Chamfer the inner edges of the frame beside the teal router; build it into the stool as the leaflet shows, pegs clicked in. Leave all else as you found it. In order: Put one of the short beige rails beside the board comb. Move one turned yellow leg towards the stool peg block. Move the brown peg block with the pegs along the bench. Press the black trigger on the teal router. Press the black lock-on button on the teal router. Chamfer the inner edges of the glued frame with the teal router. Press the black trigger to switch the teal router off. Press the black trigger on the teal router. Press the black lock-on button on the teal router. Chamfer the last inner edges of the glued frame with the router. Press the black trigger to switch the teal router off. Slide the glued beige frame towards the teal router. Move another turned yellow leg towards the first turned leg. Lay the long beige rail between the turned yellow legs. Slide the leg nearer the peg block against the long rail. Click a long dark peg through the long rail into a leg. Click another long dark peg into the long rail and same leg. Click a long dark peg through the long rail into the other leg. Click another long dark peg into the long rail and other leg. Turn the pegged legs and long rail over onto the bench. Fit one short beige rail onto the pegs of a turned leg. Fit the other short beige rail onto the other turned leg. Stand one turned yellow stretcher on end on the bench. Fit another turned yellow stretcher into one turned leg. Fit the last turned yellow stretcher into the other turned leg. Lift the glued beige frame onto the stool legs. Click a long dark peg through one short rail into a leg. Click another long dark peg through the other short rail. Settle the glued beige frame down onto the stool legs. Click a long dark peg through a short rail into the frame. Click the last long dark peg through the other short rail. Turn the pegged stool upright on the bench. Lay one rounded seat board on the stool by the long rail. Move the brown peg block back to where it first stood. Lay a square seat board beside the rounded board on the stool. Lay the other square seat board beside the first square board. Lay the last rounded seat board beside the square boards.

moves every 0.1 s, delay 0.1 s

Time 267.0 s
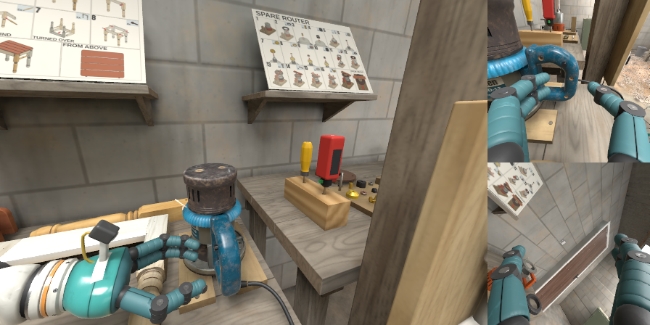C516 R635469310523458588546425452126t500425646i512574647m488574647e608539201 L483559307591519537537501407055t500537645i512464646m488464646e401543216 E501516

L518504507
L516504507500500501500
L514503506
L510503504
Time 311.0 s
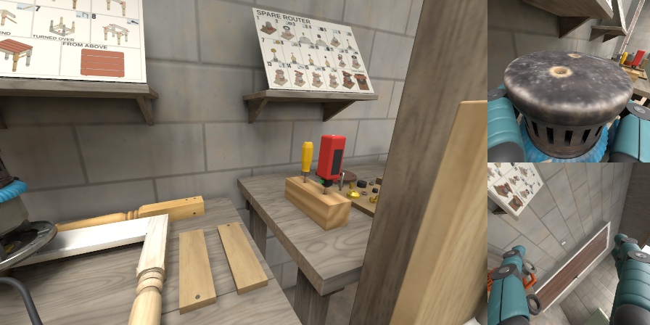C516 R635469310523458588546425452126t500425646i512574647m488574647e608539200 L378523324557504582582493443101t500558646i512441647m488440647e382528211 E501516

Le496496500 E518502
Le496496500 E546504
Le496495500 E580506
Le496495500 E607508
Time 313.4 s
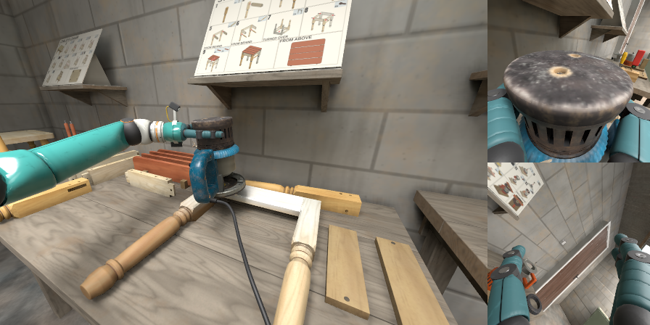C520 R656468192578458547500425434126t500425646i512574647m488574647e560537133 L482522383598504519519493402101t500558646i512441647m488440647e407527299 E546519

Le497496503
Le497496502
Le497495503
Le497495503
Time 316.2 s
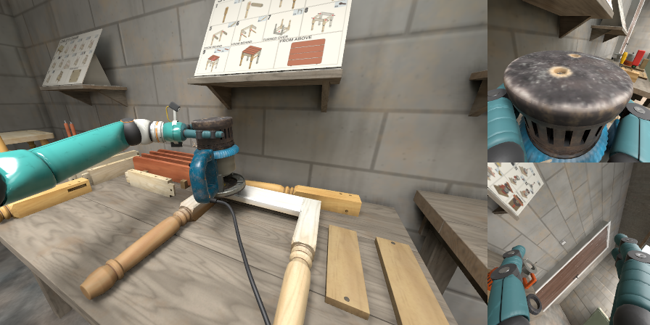C520 R656468192578458547500425434126t500425646i512574647m488574647e560537133 L482522383598504519519493402101t500558646i512441647m488440647e407527299 E546519

Le497495503
Le497495502
Le497496502
Le497496503
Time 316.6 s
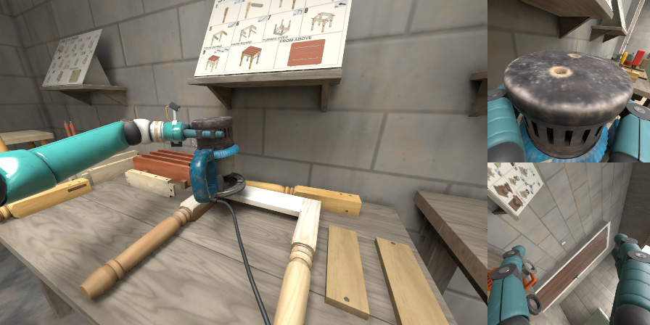C520 R656468192578458547500425434126t500425646i512574647m488574647e560538133 L482522383598504519519493402101t500558646i512441647m488440647e406527299 E546519

Le497496503
Le497495503
Le497495503
Le497495503
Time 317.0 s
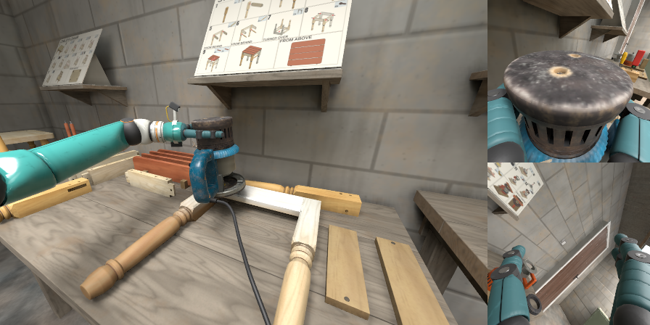C520 R656468192578458547500425434126t500425646i512574647m488574647e560537133 L482522383598504519519493402101t500558646i512441647m488440647e407527299 E546519

Le497496502
Le497496502
Le497496503
Le497495503
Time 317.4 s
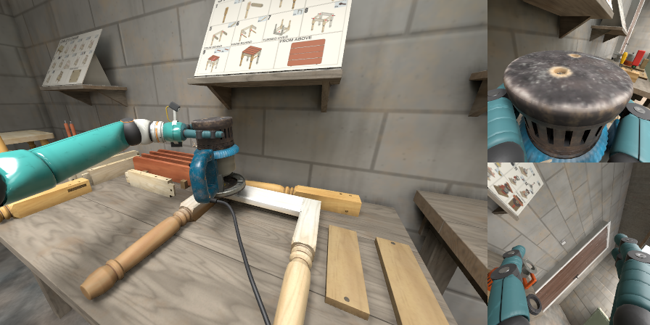C520 R656468192578458547500425434126t500425646i512574647m488574647e560538133 L482522383598504519519493402101t500558646i512441647m488440647e407527299 E546519

Le497495503
Le497495503
Le497496502
Le497496502
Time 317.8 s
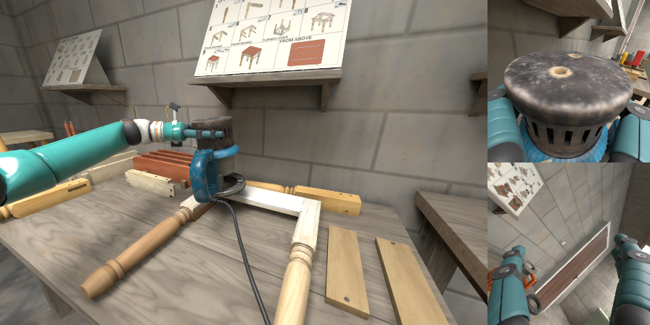C520 R656468192578458547500425434126t500425646i512574647m488574647e560538133 L482522383598504519519493402101t500558646i512441647m488440647e407527299 E546519

Le497496503
Le497496503
Le497495503
Le497495503
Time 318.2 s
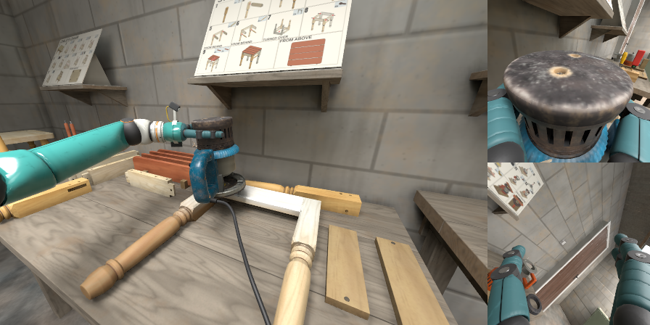C520 R656468192578458547500425434126t500425646i512574647m488574647e560537133 L482522383598504519519493402101t500558646i512441647m488440647e407527299 E546519

L500489500500500501500e497494505
L500492503501500504500e497492507
L500492506502501506500e497489511
L500493508503501507500e497487513
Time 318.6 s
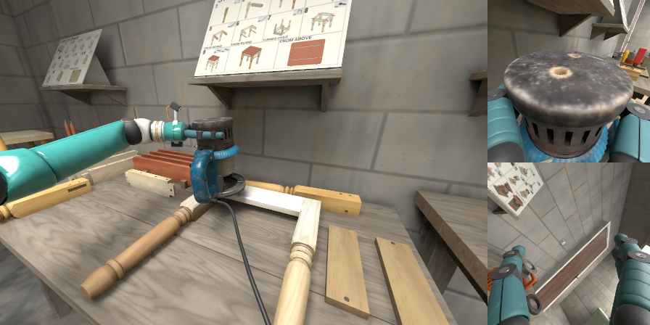C520 R656468192578458547500425434126t500425646i512574647m488574647e560538133 L482523384598507519519495402101t500558646i512441647m488440647e406526300 E546519

L500495507502500506500e498489510
L500495504502500504500e499492507
L500495501e498494505
L500495500e498496504
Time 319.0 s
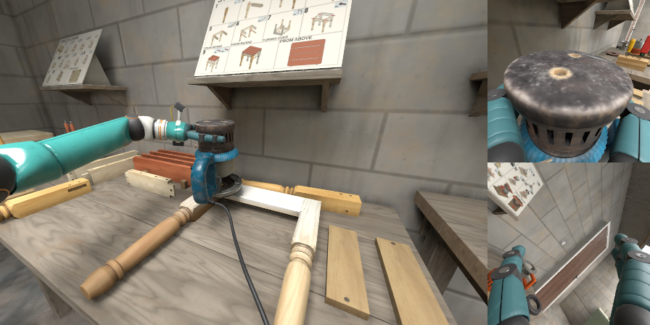C520 R656468192578458547499425434126t500425646i512574647m488574647e560538133 L482525387597514519519500402101t500558646i512441647m488440647e407524303 E546519

Le498496503
L499488499e497495503
Le497494503
Le497494503
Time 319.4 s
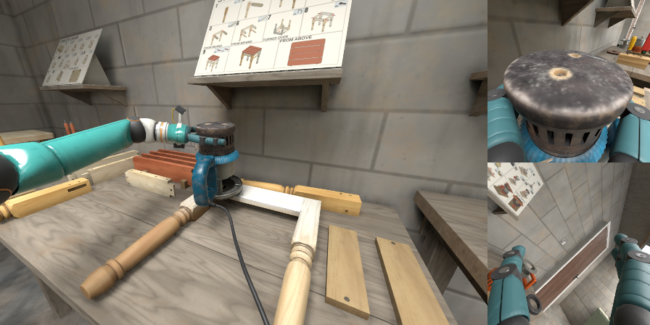C520 R656468192578458547500425434126t500425646i512574647m488574647e560537133 L483527387597514519519500402101t500558646i512441647m488440647e407524303 E546519

Le497495503
Le496495503
Le496495503
Le497495503
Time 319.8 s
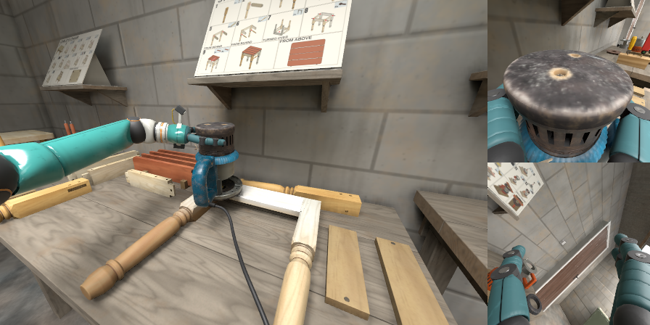C520 R656468192578458547500425434126t500425646i512574647m488574647e560538133 L483527387597514519519500402101t500558646i512441647m488440647e407524303 E546519

Le497495503
Le497494503
Le496494503
hold
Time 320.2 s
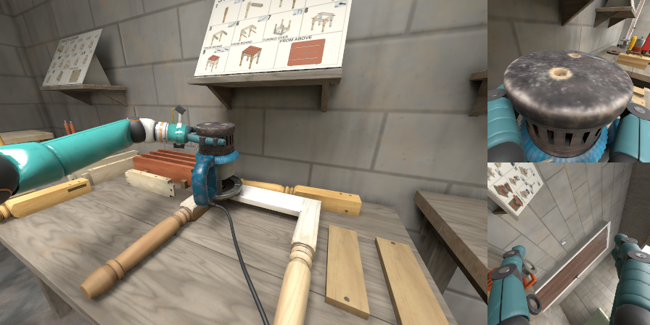C520 R656468192578458547500425434126t500425646i512574647m488574647e560538133 L483527387597514519519500402101t500558646i512441647m488440647e407524303 E546519

hold
hold
hold
hold
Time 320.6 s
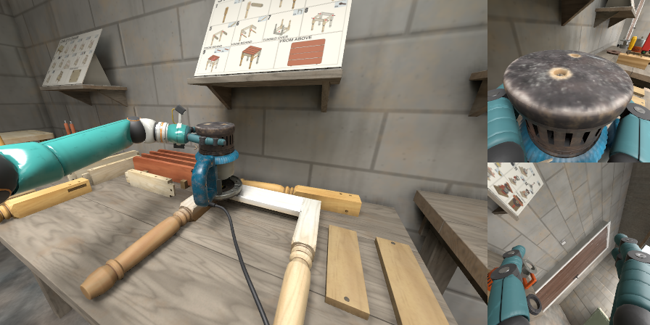C520 R656468192578458547500425434126t500425646i512574647m488574647e560537133 L483527387597514519519500402101t500558646i512441647m488440647e407524303 E546519

hold
hold
hold
hold
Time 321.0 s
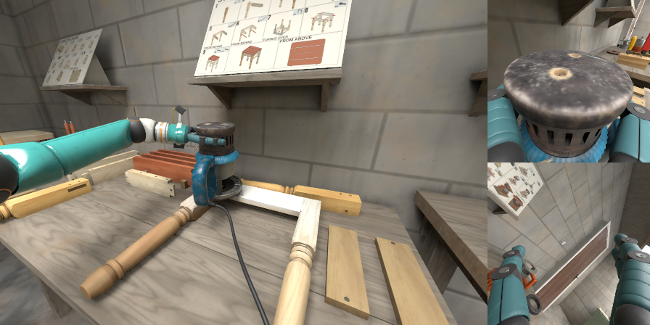C520 R656468192578458547500425434126t500425646i512574647m488574647e560537133 L483527387597514519519500402101t500558646i512441647m488440647e407524303 E546519

hold
hold
hold
hold
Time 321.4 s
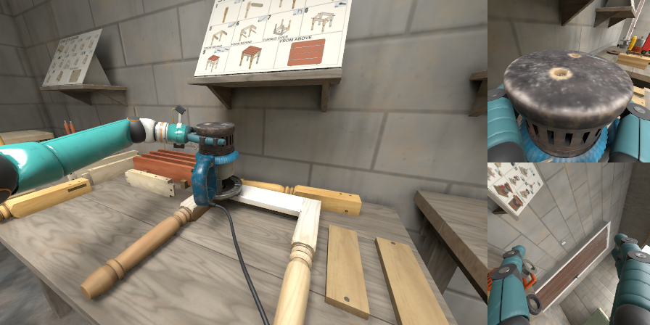C520 R656468192578458547500425434126t500425646i512574647m488574647e560537133 L483527387597514519519500402101t500558646i512441647m488440647e407524303 E546519

hold
hold
hold
hold
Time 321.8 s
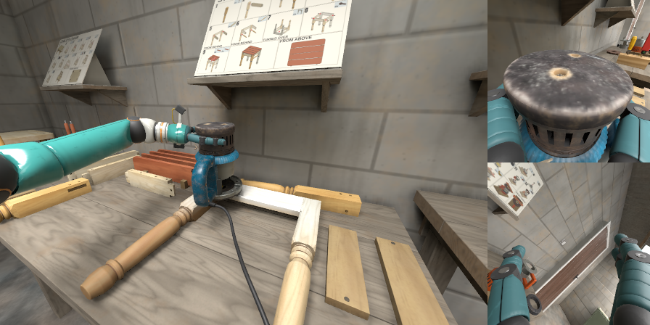C520 R656468192578458547500425434126t500425646i512574647m488574647e560537133 L483527387597514519519500402101t500558646i512441647m488440647e407524303 E546519

hold
hold
hold
hold
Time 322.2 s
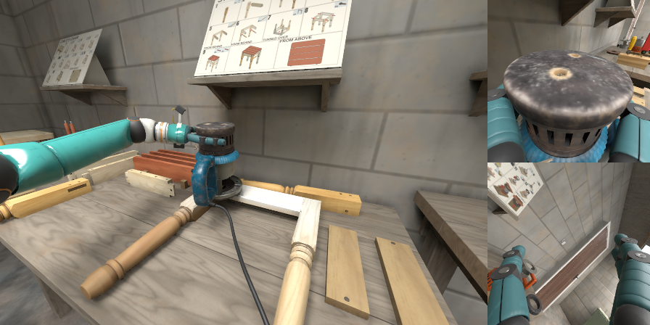C520 R656468192578458547500425434126t500425646i512574647m488574647e560537133 L483527387597514519519500402101t500558646i512441647m488440647e407524303 E546519

hold
hold
hold
hold
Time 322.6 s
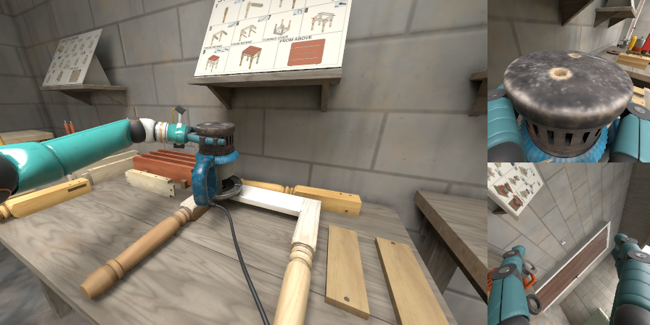C520 R656468192578458547500425434126t500425646i512574647m488574647e560537133 L483527387597514519519500402101t500558646i512441647m488440647e407524303 E546519

hold
hold
hold
hold
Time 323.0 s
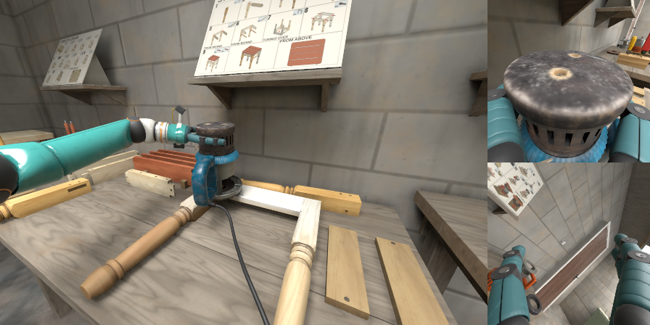C520 R656468192578458547500425434126t500425646i512574647m488574647e560537133 L483527387597514519519500402101t500558646i512441647m488440647e407524303 E546519

hold
hold
L498489497499500502500e495495501
L498490495498500502500e492494500
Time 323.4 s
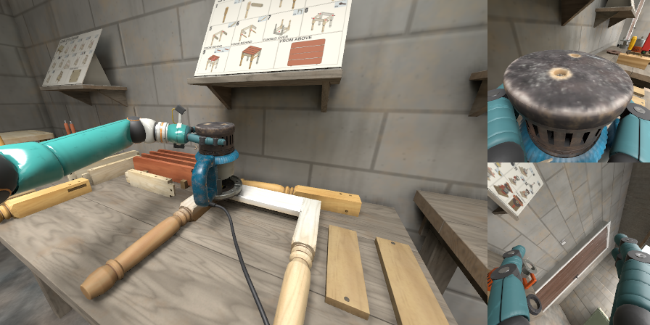C520 R656468192578458547500425434126t500425646i512574647m488574647e560537133 L483527387597514519519500402101t500558646i512441647m488440647e407524303 E546519

L498490494497500502500e490493498
L498490494497500502500e491494499
L498489495498500502500e493494500
Le495494501
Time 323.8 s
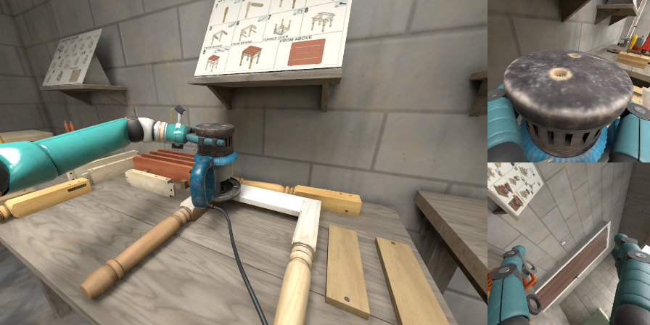C520 R656467192578458547499425434126t500425646i512574647m488574647e560537133 L482528386597517519520498402101t500558646i512441647m488440647e405523302 E546519

Le496494502
Le496494503
Le496495503
Le496494503
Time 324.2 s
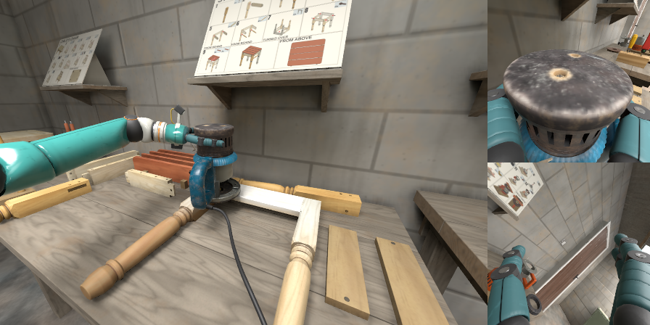C520 R656468192578458547500425434126t500425646i512574647m488574647e560537133 L482528385597517519520498402101t500558646i512441646m488440647e405524302 E546519

Le496494503
L499488499499501501500e497494503
Le497495502
Le496494502
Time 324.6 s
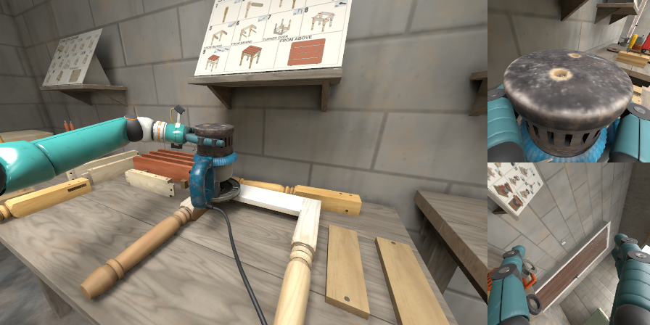C520 R656467192578458547500425434126t500425646i512574647m488574647e560537133 L482528385597518519520498402101t500558646i512441646m488440647e405523302 E546519

L499489499e497495501
L499491499e498496501
L499493500500500500500e499497501
L499494500e499498502
